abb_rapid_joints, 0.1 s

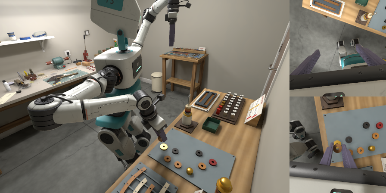R joints 60 102 -64 138 -86 62 -9, 329 -312 87, 26 27 -93, 72 -70 0, 29. L joints 160 29 -116 87 147 -108 52, 336 160 439, 0 0 -100, 0 -100 0, 128. Torso joints 335. Base. Camera 389 -832 604, -22 85 -49, 97 22 -5
T_ROB_R: MoveAbsJ [60.3,101.6,-64.4,138.4,-85.7,61.8,-8.6], vmax, fine, tool0;
T_ROB_R: g_MoveTo 28.6;
T_ROB_L: MoveAbsJ [159.6,29.0,-116.3,86.5,147.4,-107.5,52.3], vmax, fine, tool0;
T_ROB_L: g_MoveTo 128.0;
Set_torso [335.5];
Set_base [0.0,0.0,0.0];

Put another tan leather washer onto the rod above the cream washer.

T_ROB_R: MoveAbsJ [63.5,91.0,-57.3,136.9,-84.0,72.0,-2.7], vmax, fine, tool0;
T_ROB_R: g_MoveTo 0.6;
Set_base [-0.1,0.0,0.0];
